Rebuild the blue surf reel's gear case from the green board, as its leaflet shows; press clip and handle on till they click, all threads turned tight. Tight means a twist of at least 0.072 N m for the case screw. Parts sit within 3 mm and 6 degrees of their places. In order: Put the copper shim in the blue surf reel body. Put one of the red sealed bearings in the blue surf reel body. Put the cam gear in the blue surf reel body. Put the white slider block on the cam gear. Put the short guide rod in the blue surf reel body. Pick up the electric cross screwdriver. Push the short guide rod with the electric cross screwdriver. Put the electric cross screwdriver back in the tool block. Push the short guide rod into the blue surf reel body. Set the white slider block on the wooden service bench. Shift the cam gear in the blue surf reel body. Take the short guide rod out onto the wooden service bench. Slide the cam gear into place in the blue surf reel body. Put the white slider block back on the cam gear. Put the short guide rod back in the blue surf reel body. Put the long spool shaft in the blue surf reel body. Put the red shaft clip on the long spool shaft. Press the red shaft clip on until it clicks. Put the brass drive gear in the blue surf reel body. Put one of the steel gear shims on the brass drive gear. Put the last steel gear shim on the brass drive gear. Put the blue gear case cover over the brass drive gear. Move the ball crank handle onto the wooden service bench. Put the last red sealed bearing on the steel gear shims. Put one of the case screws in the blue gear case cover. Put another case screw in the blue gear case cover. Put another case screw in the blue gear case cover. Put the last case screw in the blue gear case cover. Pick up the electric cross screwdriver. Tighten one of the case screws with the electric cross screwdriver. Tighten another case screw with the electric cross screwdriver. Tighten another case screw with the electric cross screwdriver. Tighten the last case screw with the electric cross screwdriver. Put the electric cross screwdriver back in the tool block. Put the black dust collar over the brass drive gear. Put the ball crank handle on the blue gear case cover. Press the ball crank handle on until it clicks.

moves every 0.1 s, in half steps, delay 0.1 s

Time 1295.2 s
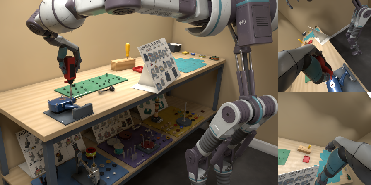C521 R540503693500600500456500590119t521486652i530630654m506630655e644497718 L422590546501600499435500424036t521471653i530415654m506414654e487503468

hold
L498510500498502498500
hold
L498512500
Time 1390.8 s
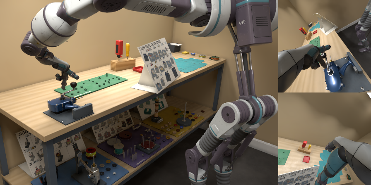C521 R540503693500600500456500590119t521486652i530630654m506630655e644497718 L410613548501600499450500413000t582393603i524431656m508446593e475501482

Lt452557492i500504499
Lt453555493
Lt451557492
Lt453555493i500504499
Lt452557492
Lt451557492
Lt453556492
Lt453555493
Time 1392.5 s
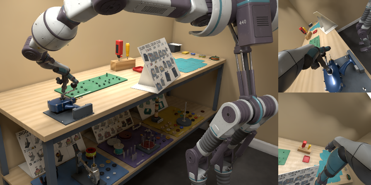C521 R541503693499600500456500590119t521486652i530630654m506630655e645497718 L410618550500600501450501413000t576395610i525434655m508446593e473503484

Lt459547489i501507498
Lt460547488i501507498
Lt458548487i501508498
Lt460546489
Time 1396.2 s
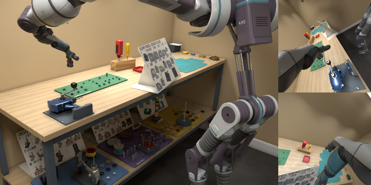C521 R540503693500600500456500590119t521486652i530630654m506630655e644497718 L412587543500600500450500413002t581392604i524371653m506370655e485490474

Lt449625545
Lt446628544
Lt445628544i501499500
Lt445628544
Lt444631542i501499500
Lt450627544i501498500
Lt449625544
Lt447626543i501499500
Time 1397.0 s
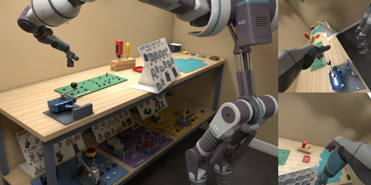C521 R540503693500600500456500590119t521486652i530630654m506630655e644497718 L412587543500600500450500413003t580392604i526369653m506370655e485490474

Lt444626544i502499500
Lt448625544
Lt445624544
Lt446626543
Lt448628543
Lt446629542
Lt444628543
Lt446627543i501498499e501508496
Lt445627543e502522489
Lt445627542e505530485
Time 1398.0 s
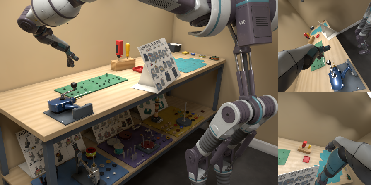C521 R540503693500600500456500590119t521486652i530630654m506630655e644497718 L412587543500600500450500413003t579393606i528369653m506370655e485491474

Lt446626543e505530485
Lt445627542e506530487
Lt450624543e504528489
Lt449625543e504532489
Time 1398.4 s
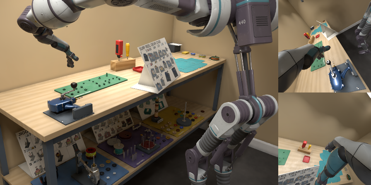C521 R540503693499600500456500590119t521486652i530630654m506630655e644497718 L412587543500600500450500413002t579393606i529372654m506370655e486497470

L500500500t446628541e508532486
Lt449625544e506532489
Lt448625544e504532491
Lt445627543e501530494
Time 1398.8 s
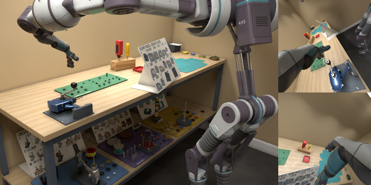C521 R540503693500600500456500590119t521486652i530630654m506630655e644497718 L412587543500600500450500413002t579393605i529372654m506370655e487506468

Lt448628543i501495498
Lt443631542
L502502500t445628542
Lt445628542
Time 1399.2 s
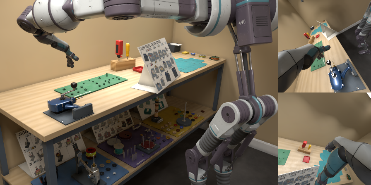C521 R540503693500600500456500590119t521486652i530630654m506630655e644497718 L412587543500600500450500413002t579393605i529372654m506370655e487508467

Lt446626541
Lt450624542
Lt449625542
Lt446627541
Lt445630542
Lt443631541
Lt446628542
Lt448624542i500499500m500506501
L487500515t449595543i500525505m500530500
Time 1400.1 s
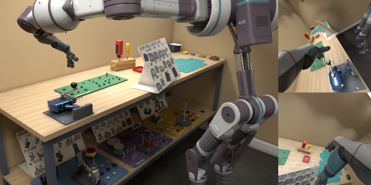C521 R540503693500600500456500590119t521486652i530630654m506630655e644497718 L412587543500600500450500413002t578393606i529372654m506371655e487508467

L465498539t446593543
L452496568500498500500t444595545m500525499
L450494589498496500500t443595545
L462490601498494500500t447594546
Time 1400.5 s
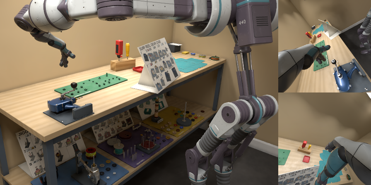C521 R540503692500600500456500590119t521486652i530630654m506630655e645497718 L404587553500600500451500413000t582391602i529395659m506401655e481509473

L478488606498494502500t444595549
L494486609498492502500t446593546e468518543
L509486610498490502500t442595546
L519486608498490502500t446594546
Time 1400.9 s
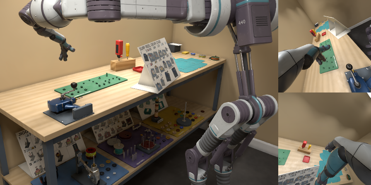C521 R540503693500600500456500590119t521486652i530630654m506630655e644497718 L401584576500600498456498410000t580392604i529396659m506403655e471513485

L527486609498488502500t447593545
L535486607498488502500t445595545
L542484604498486502500t444597547
L547484599498484502500t446594546
